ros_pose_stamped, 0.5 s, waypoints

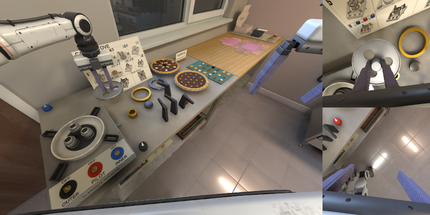R 361 -370 282, 0 0 -100, -34 -94 0, 128. L 601 236 147, 0 0 -100, 39 -92 0, 29. Base. Camera 148 -5 494, 65 -5 -76, -7 -100 0
right_pose: {position: {x: 0.3609, y: -0.3701, z: 0.2818}, orientation: {x: -0.985, y: 0.172, z: -0.001, w: 0.001}}
right_gripper: {position: 0.1280}
left_pose: {position: {x: 0.6007, y: 0.2358, z: 0.1469}, orientation: {x: -0.980, y: -0.199, z: -0.003, w: 0.001}}
left_gripper: {position: 0.0287}
base: {forward: 0.0000, left: 0.0000, turn_left: 0.000}

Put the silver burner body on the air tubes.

right_pose: {position: {x: 0.3605, y: -0.3703, z: 0.2818}, orientation: {x: -0.986, y: 0.164, z: -0.001, w: 0.000}}
left_pose: {position: {x: 0.4904, y: 0.2769, z: 0.1753}, orientation: {x: -0.991, y: -0.133, z: 0.001, w: 0.002}}
left_gripper: {position: 0.0002}
